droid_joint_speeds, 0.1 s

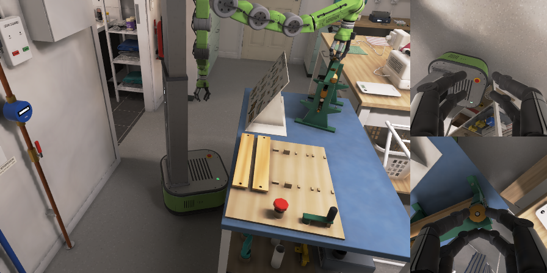R joints 5 70 -4 47 118 151 87, 699 -246 1113, -1 0 -100, 90 44 -1, 21, tips 18 -20 146, 18 17 146, -18 5 142, -18 -5 142. L joints 74 -3 -6 70 155 86 -88, 135 388 604, -6 -20 -98, 98 19 -10, 40, tips 18 28 147, 18 -27 147, -18 -27 147, -18 27 147. Torso joints 783. Base. Camera -296 -1485 1574, 20 80 -56, 97 -22 3

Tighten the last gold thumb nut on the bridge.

[0.02, -0.26, 0.11, 0.36, -0.53, 0.63, 1.63, 0.95, 0.000, -0.017, 0.010, 0.000, 0.019, 0.015, 0.000, 0.011, 0.011, 0.000, -0.011, 0.011, 0.00, 0.00, 0.00, 0.00, 0.00, 0.00, 0.00, 0.68, 0.000, 0.000, 0.000, 0.000, 0.000, 0.000, 0.000, 0.000, 0.000, 0.000, 0.000, 0.000, 0.000, 0.000, 0.000, 0.00]
